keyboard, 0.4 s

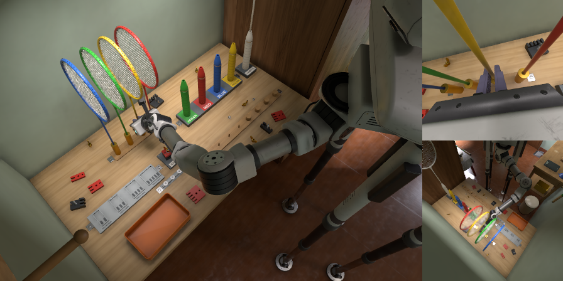R -293 992 700, -55 65 53, 69 0 72, 10. Base. Camera 1092, 0 85 52, 100 0 0

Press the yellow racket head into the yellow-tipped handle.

> r5 x10
